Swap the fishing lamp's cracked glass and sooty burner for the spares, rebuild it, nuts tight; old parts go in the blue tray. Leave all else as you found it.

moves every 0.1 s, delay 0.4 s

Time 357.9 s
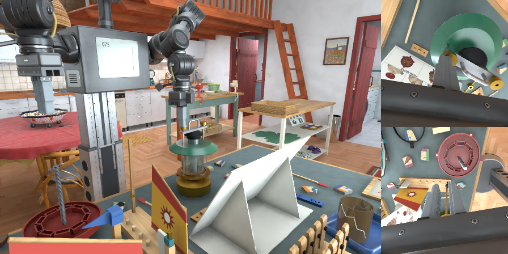C514 R416528386501600500418501557016e362448401 L492555461500600499545501589000e505453513

L500481496500500500500
L498480497500493500500
R497501498 L496483496501483499535
L496490496501465499500
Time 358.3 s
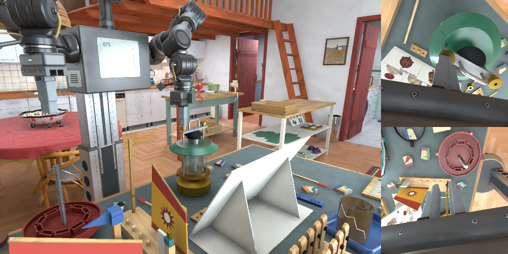C514 R417528387500600500418500557016e363447401 L494555462500600500545500589000e505453514

L494497495501449500500
L495501496500439500500
L495502496501437499500
L496501497501437499500
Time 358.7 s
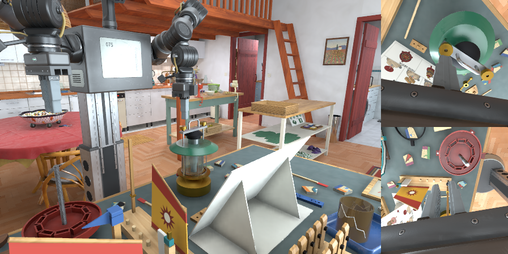C514 R419528387500600500417500556016e362448401 L495547462500600500536500593000e503448515

L496501498501436499500
R498503497 L497501499500436499500
L497502498500436499500
L498502497500436500500e521508513
